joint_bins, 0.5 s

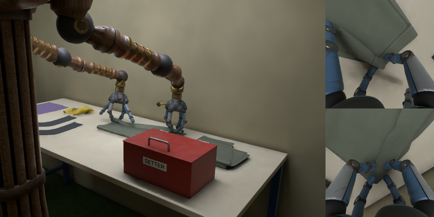R joints 27 69 -94 41 79 -74 26, 846 -311 36, -5 1 -100, 99 -16 -5, 39, tips 0 -28 179, 30 0 179, 0 30 178, -30 0 179. L joints 6 67 -86 34 78 -84 20, 802 93 36, -21 3 -98, -97 15 21, 41, tips 0 30 179, 143 0 161, 0 -30 179, -143 0 160. Torso joints 449. Base. Camera -753 -1005 626, 87 42 -26, 44 -90 3

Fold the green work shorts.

123 129 130 119 129 128 123 53 128 129 127 127 128 128 128 127 128 129 128 128 122 129 130 116 129 129 122 53 128 127 128 128 128 128 128 129 128 127 128 127 128 128 128 128
